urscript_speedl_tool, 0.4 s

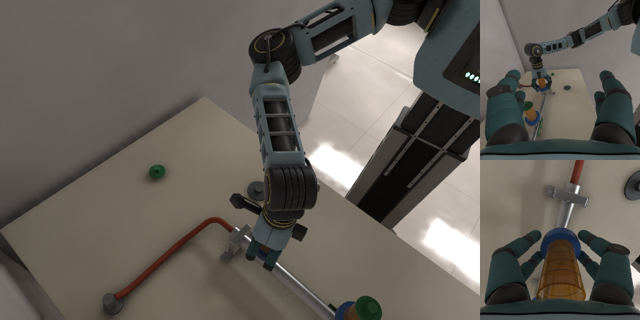R 108 633 260, 0 100 0, 45 0 89, 52, tips 19 -34 131, 19 34 131, -19 34 131, -19 -34 130. L 423 411 167, -78 7 62, 63 10 77, 112, tips 19 66 131, 19 -66 131, -19 -66 131, -19 66 131. Base. Camera 753, 6 80 60, 100 -8 0

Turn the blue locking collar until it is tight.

speedl(in_tool([0.001, 0.000, 0.001, -0.01, 0.00, -2.14]), a=5) # right
rq_move(135) # right
set_thumb([0.000, 0.000, 0.000]) # right
set_index([0.000, 0.000, 0.000]) # right
set_middle([0.000, 0.000, 0.000]) # right
set_ring([0.000, 0.000, 0.000]) # right
speedl(in_tool([0.000, 0.000, 0.000, 0.00, 0.00, 0.00]), a=5) # left
rq_move(0) # left
set_thumb([0.000, 0.000, 0.000]) # left
set_index([0.000, 0.000, 0.000]) # left
set_middle([0.000, 0.000, 0.000]) # left
set_ring([0.000, 0.000, 0.000]) # left
set_base([0.000, 0.000, 0.000])
